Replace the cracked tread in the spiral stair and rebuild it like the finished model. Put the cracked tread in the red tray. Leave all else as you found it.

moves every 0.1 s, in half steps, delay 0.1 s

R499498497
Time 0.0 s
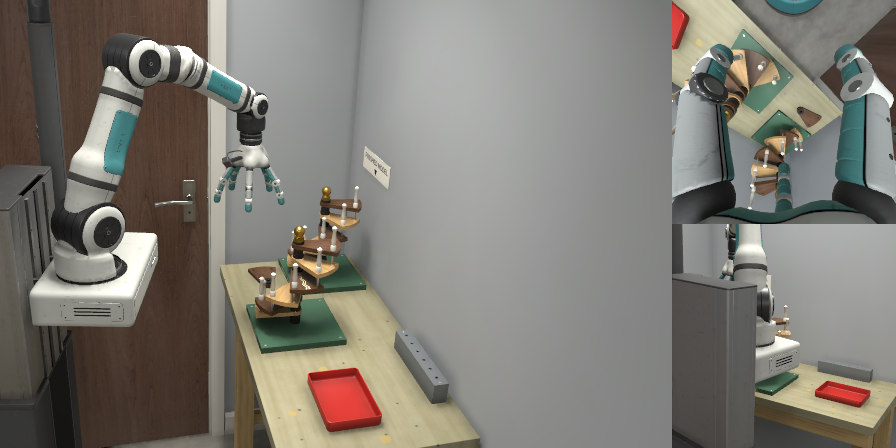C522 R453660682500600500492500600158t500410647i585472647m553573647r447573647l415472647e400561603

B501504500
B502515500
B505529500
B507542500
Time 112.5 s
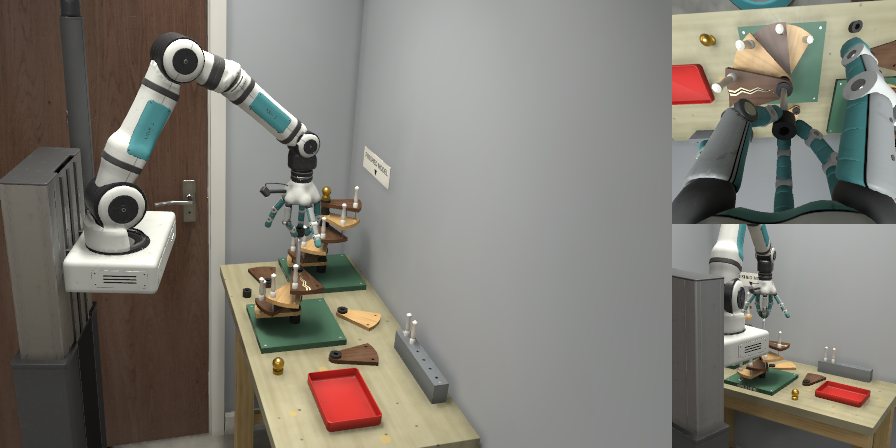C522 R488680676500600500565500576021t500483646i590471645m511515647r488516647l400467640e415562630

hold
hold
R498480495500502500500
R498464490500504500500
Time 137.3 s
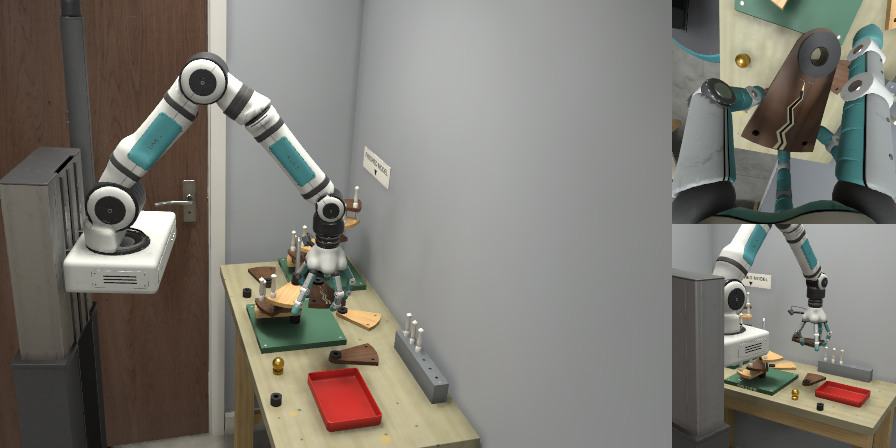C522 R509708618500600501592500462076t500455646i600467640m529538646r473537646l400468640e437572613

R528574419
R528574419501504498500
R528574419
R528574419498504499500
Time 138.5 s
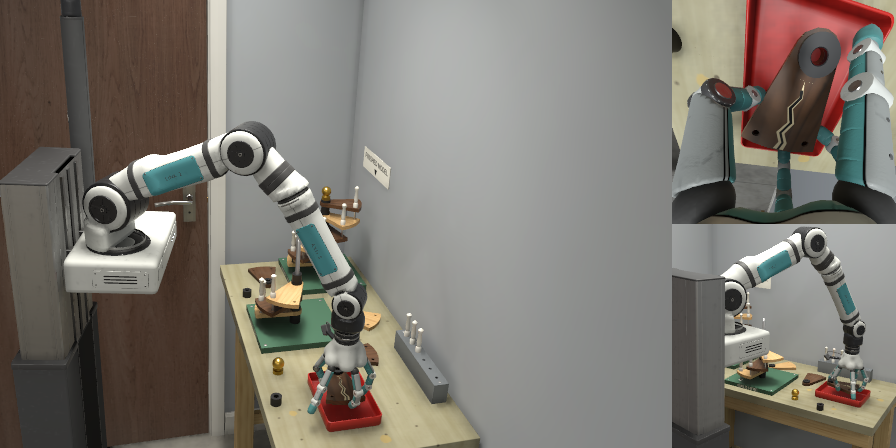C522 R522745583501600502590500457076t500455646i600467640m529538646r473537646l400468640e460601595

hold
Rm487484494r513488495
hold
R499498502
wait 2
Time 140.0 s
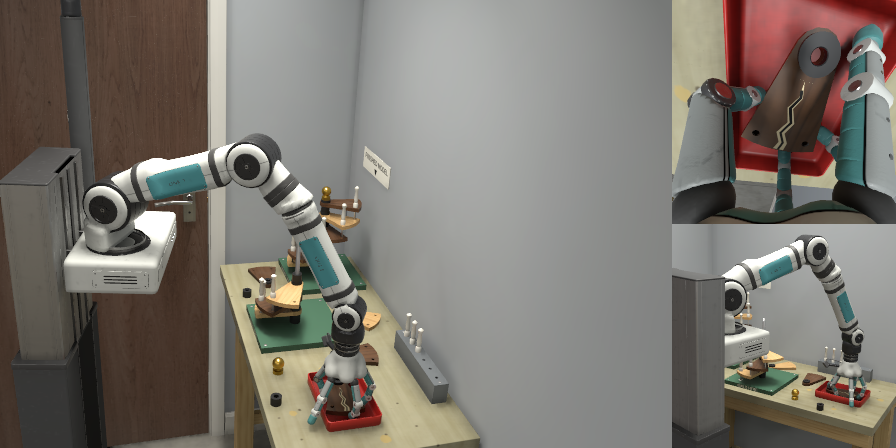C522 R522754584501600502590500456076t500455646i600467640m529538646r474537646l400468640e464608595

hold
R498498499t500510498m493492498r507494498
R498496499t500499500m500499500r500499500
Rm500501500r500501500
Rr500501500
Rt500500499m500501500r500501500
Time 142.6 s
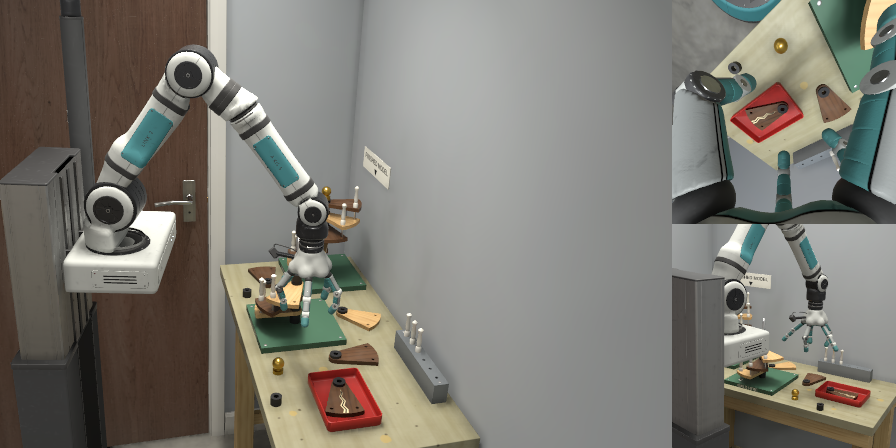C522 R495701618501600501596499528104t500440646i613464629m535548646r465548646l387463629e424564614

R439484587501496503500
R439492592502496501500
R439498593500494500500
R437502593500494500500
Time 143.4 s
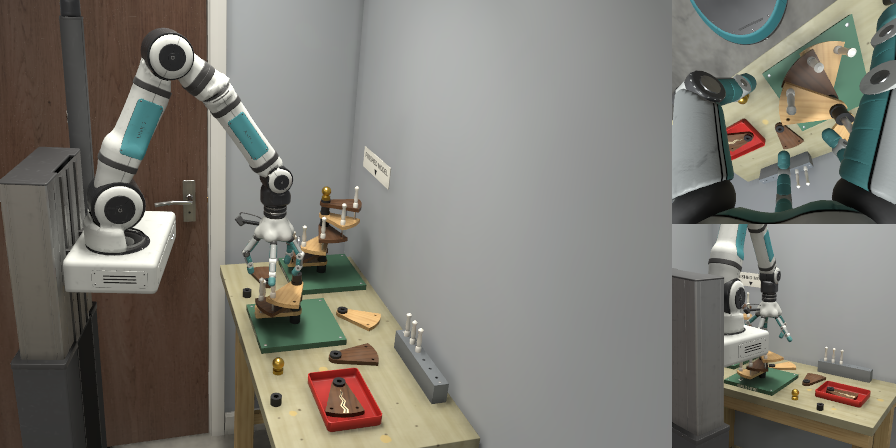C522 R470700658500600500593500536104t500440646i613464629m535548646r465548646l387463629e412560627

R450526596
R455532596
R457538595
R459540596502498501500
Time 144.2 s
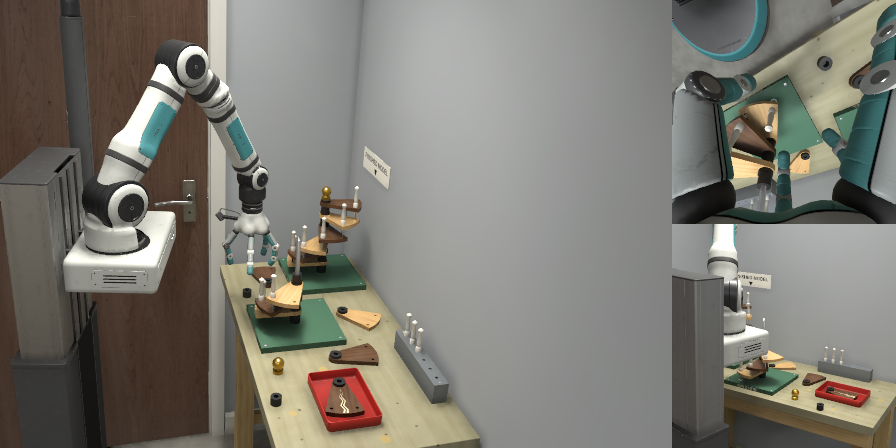C522 R451718702500600499592500539104t500440646i613464629m535548646r465548646l387463629e416573655

R480554594
R486552594503496499500
R495552594503490499500
R502552592502482501500
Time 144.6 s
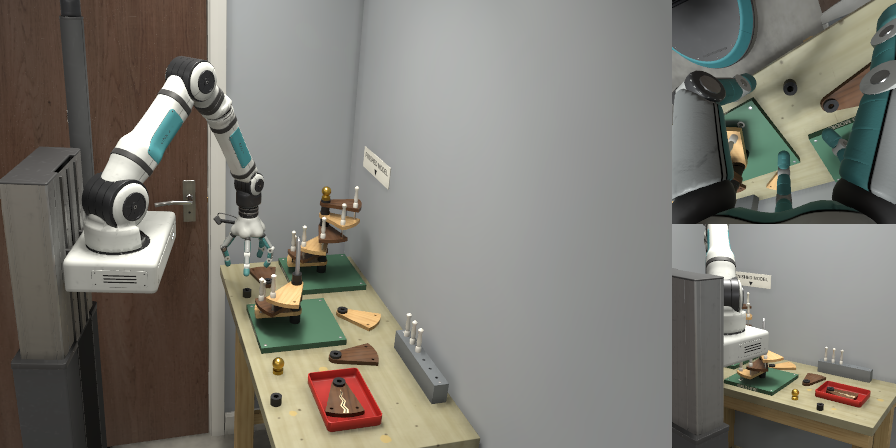C522 R448729720500600500591500541104t500440646i613464629m535548646r465548646l387463629e418586670

R510550593502470501500
R517548594502458501500
R524546591503452499500
R529544586503452499500
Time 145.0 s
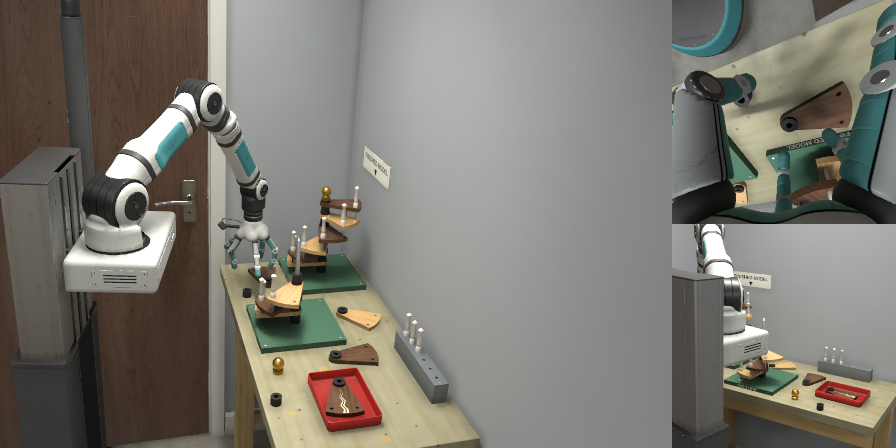C522 R452741743500600500575501566104t500440646i613464629m535548646r465548646l387463629e420603681

R526534567501462498500
R520524545501474498500
R510510522
R502500505502496501500
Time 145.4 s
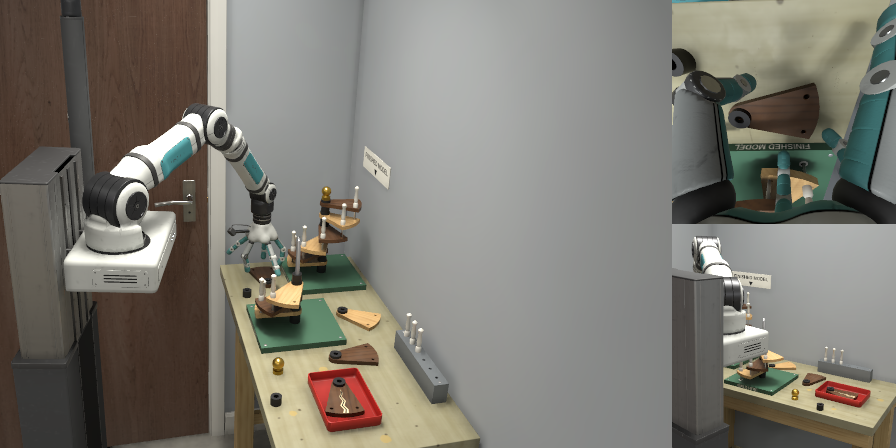C522 R456747754500600499560501580104t500440646i613464629m535548646r465548646l387463629e422616686

hold
hold
hold
hold
hold
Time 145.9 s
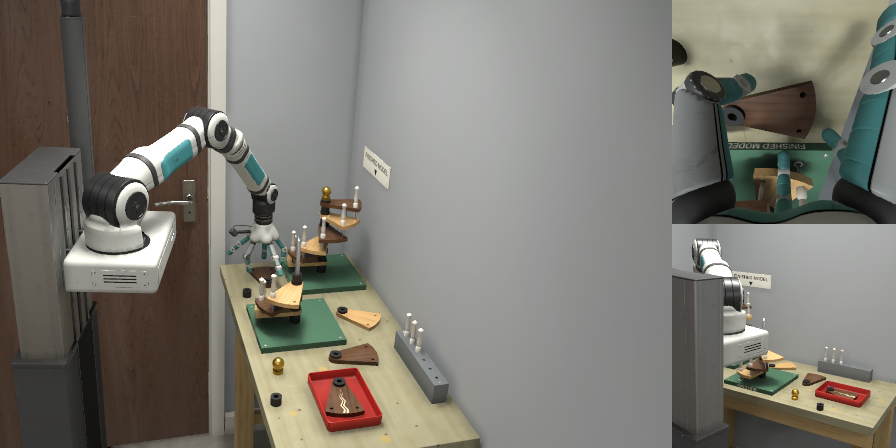C522 R456747755500600500560500580104t500440646i613464629m535548646r465548646l387463629e422616686

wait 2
R497510497
R497524497501500498500
R497532497
R499530497t500502500m499498500r501498500
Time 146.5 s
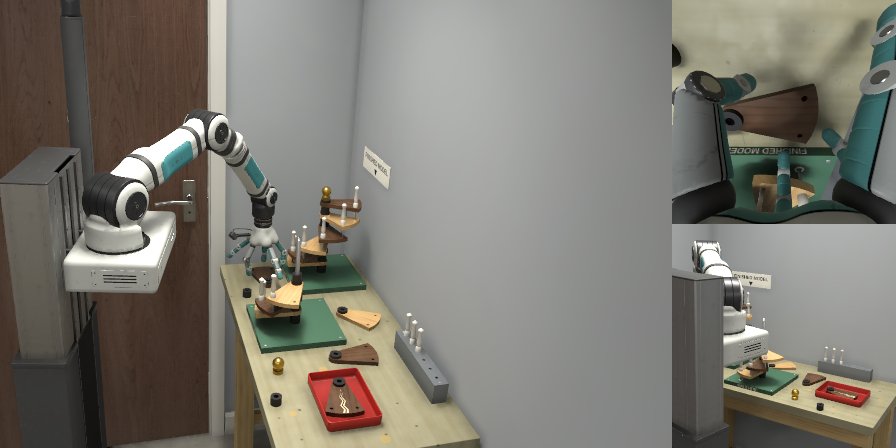C522 R456751754500600500560500580104t500440646i613464629m535548646r465548646l387463629e422619687

R499522497t500505500m497496500r503496500
R499514497m497496500
Rt500505500m497496500r503496500
Rt500505500m497496500r503496500
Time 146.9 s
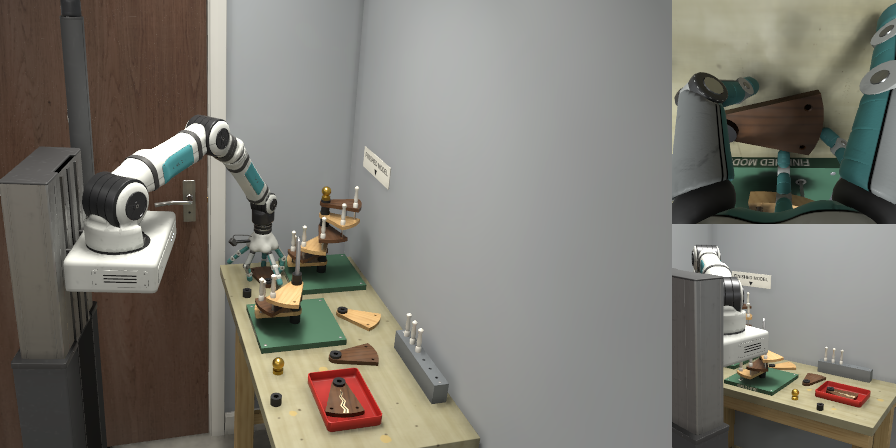C522 R456755754500600500560500580094t500445646i613464629m533545646r467544646l387463629e423622688

R499500497t500505500m497496500
Rt500504500m497496500r503496500
Rt500504500m497496500
R497502497t500504500r503496500
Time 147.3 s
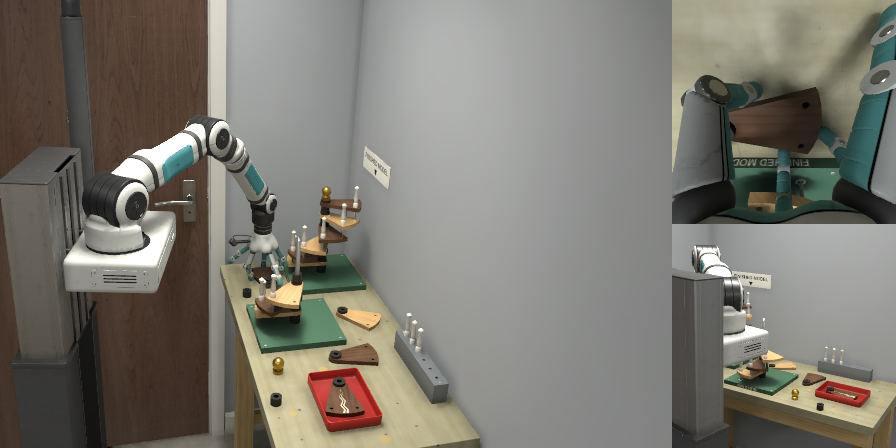C522 R456755754500600500560499580086t500451646i613464629m531542646r470541646l387463629e423622688

Rt500504500m497496500r503497500
Rt500504500m497496500r503497500
R497504497t500504500m497496500r503497500
R497506497t500499500m499500500r500500501
Rt500507499i498500502m496495499r504495499l502501502
Rt500515496i495501504m491489497r508489497l506502505
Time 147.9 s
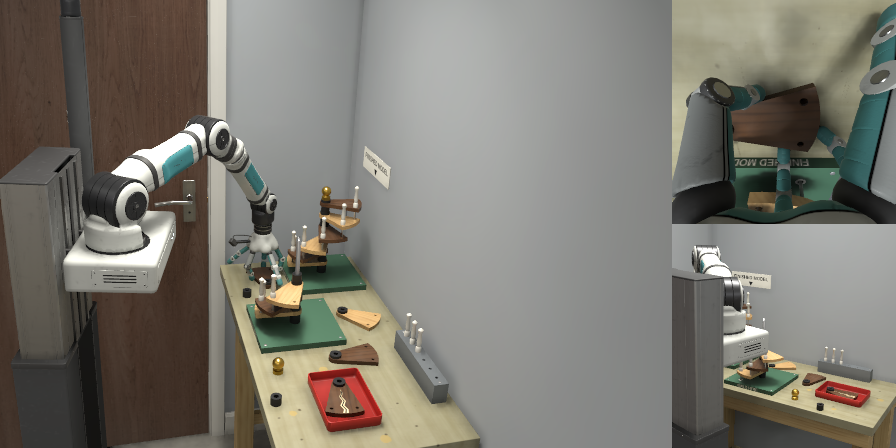C522 R456755755500600501560499580081t500453646i613464629m530541646r472538646l387463629e423622688

Rt500521494i494502505m488485496r512485495
Rt500519494i494502505l506502505
Rt500519494i494502505m488485496r512485495l506502505
Ri494502505l506502505
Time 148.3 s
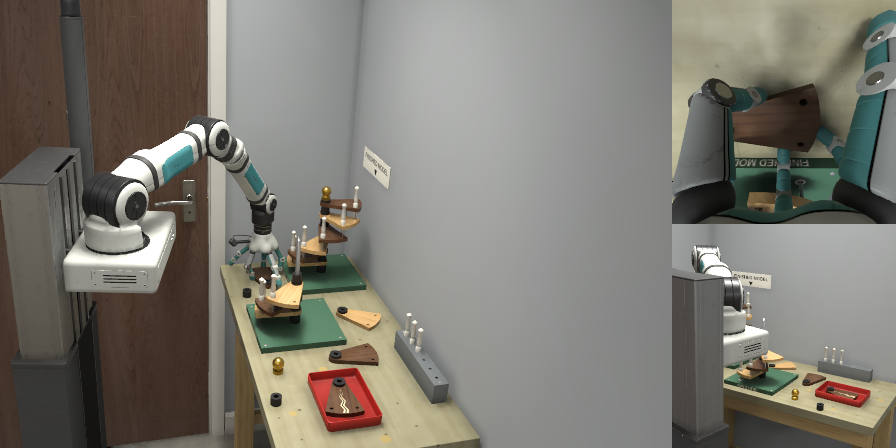C522 R456755755500600500560499580077t500456646i605466635m529539646r472538646l395466636e423622688

R498504495i494502504l506502504
R496488494i494502504l506502504
R496468490500504500500i494502504l507502504
R490440478500516500500i493502504l507502504
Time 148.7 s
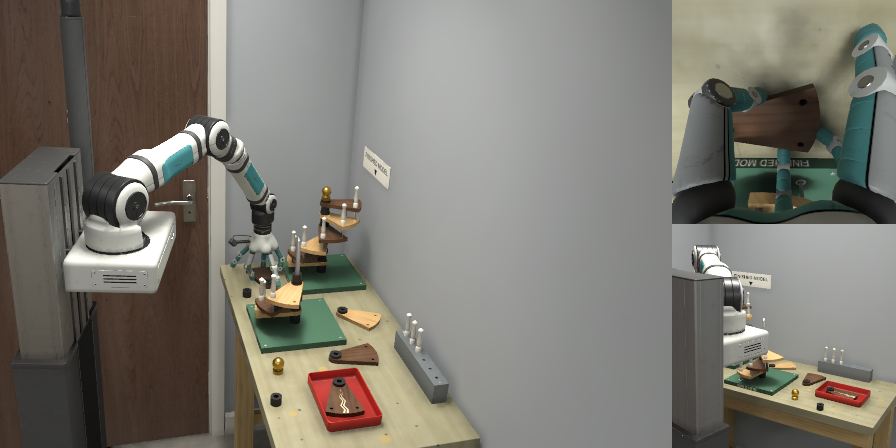C522 R456753754500600500561500579077t500456646i598468640m529539646r472537646l402468641e422619687

R485424459500528500500i493502504l506502503
R481416442500540500500m488486496l505501503
R483416432499550502500i496502502l504501502
R487420423499558502500
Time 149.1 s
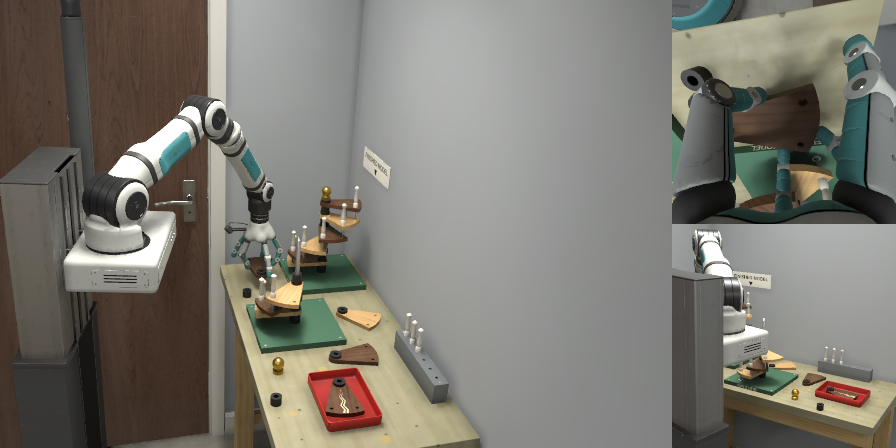C522 R453739745500600501577499563077t500456646i592470644m529539646r472537646l408470644e420600680

R490424415498560499500
R496426412498560499500
R502426414499560502500
R509426417499564502500
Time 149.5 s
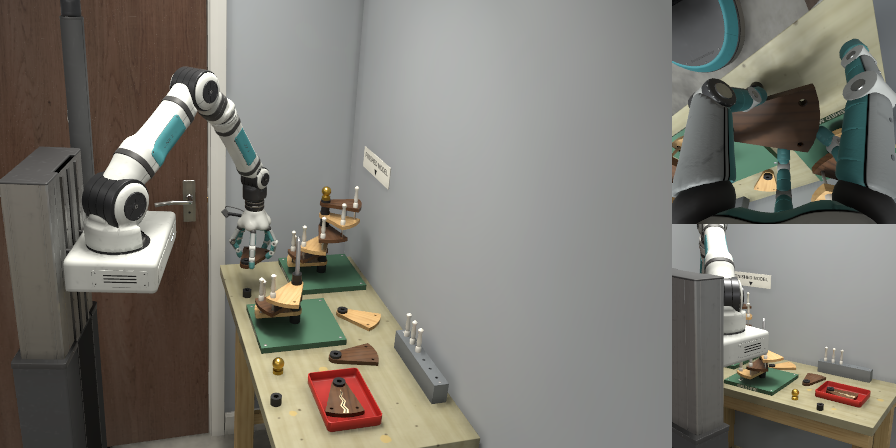C522 R452723727501600501597499524077t500456646i590471645m529539646r472537646l410471645e417582666

R517426418498568499500
R525426421498574499500
R530424424499578502500
R538422427499580502500
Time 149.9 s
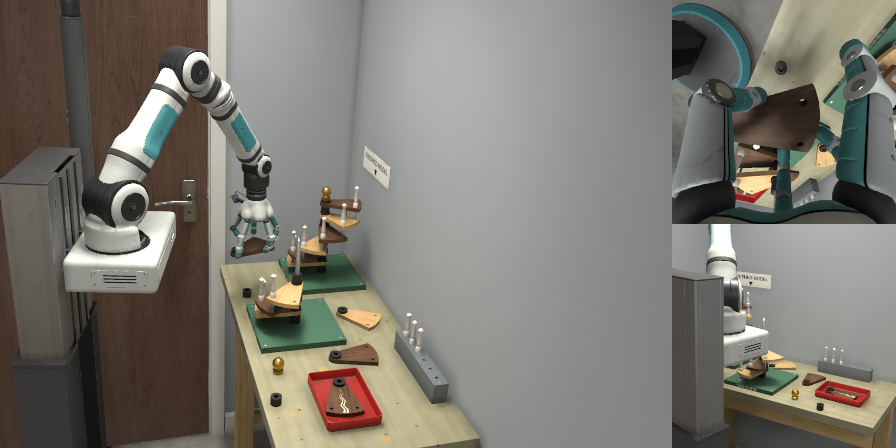C522 R456707710501600500596500472077t500456646i590471645m529539646r472537646l410471645e414569651

R541422428498580499500
R543422429498580499500i499500500m487487496r513485495
R545422430500580500500
R547428431499580502500
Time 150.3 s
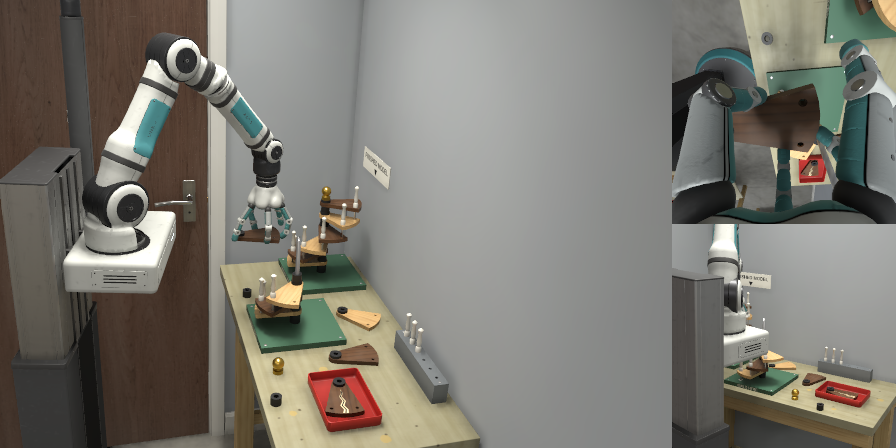C522 R465691695500600500563500422077t500456646i589471645m529539646r472538646l410471645e410562637

R548436429497580501500
R550448428498580499500
R553460427498578499500
R555476426500576500500
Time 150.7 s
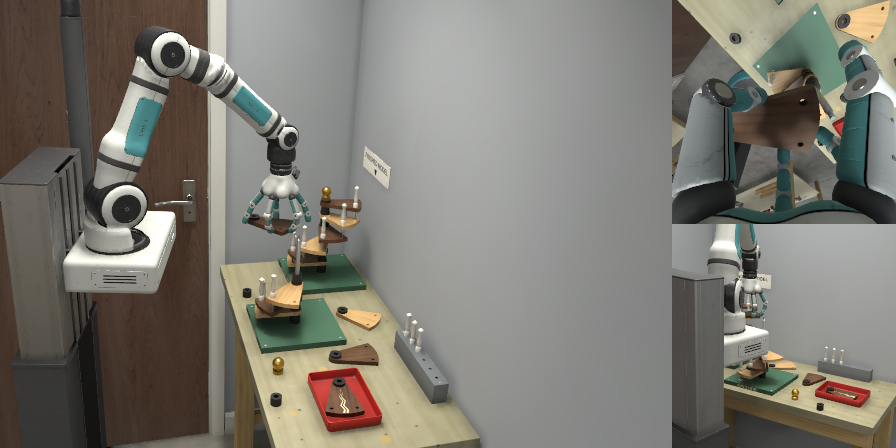C522 R476678680500600500508500400077t500456646i589471645m529539646r472538646l410471645e408559628

R558488425500572500500
R558502425498568499500
R557512428498564499500
R546516443498552499500
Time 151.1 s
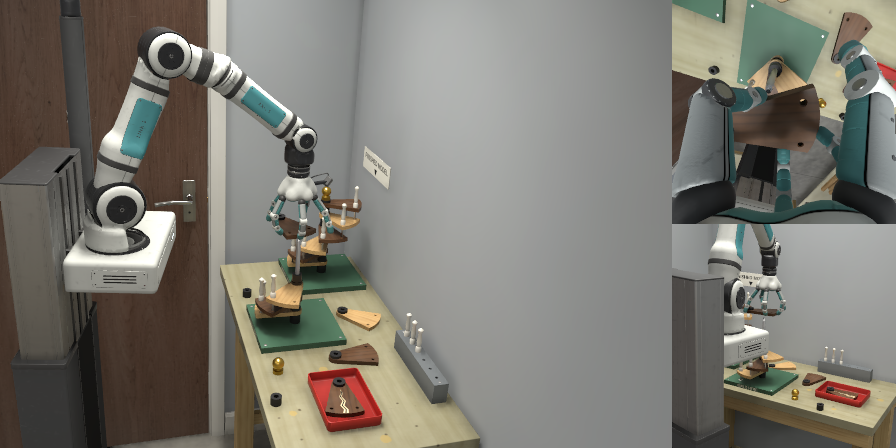C522 R489677664499600500457500410077t500456646i589471645m529539646r472538646l410471645e413560625

R532512459500536500500
R516506478500518500500
hold
hold
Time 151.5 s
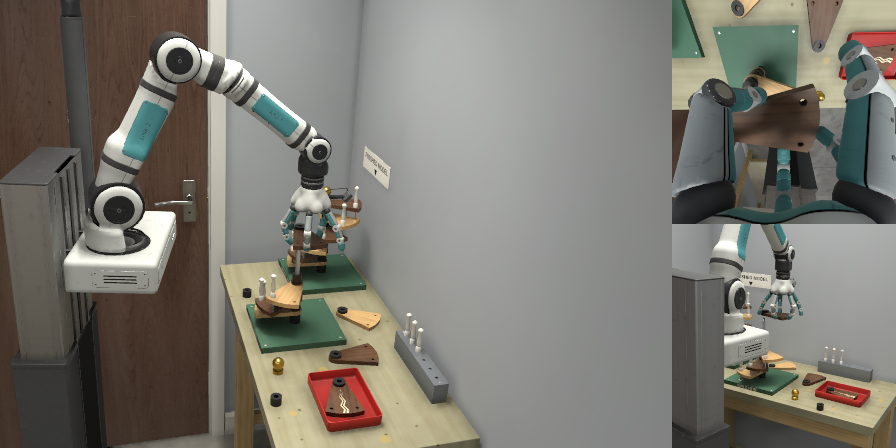C522 R495680657499600500437499422077t500456646i589471645m529539646r472538646l410471645e417561624

hold
R495506502499498497500
R493514506
R493518506
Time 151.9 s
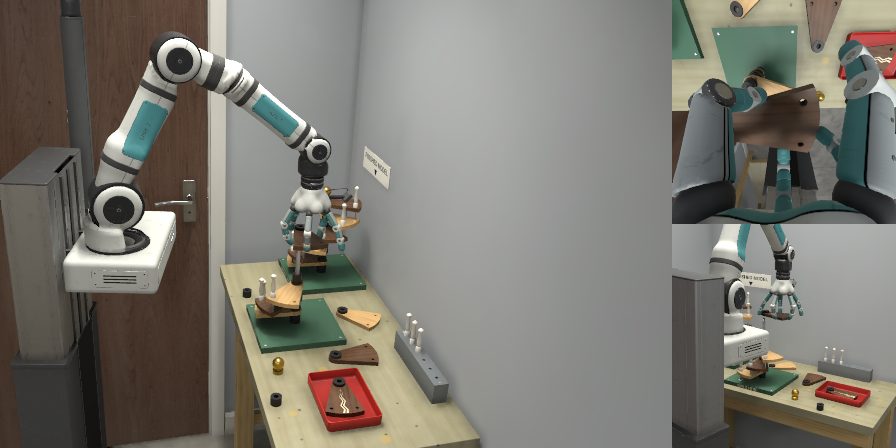C522 R495681658500600499438499422077t500456646i589471645m529539646r472538646l410471645e417562625

R496520500m486487496r514486495
R497520497
R497522497
R499528497
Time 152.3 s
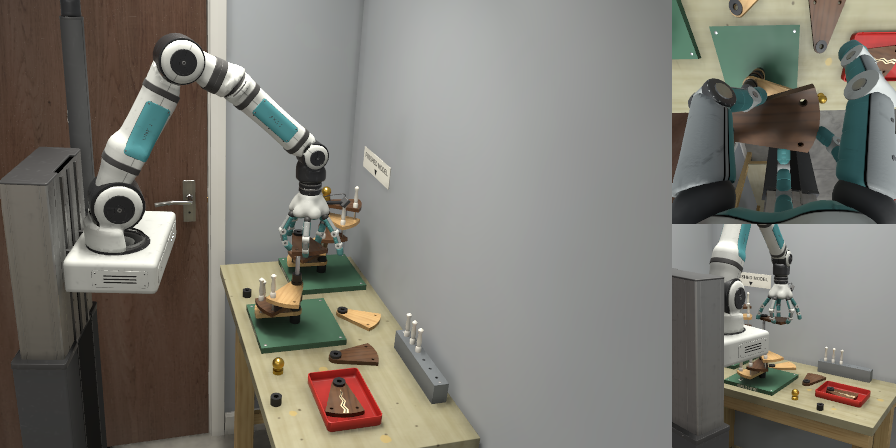C522 R494685658500600499438500422077t500456646i589471645m529540646r472538646l410471645e419563626

R499536497
R499548497
R497556497
R496560498
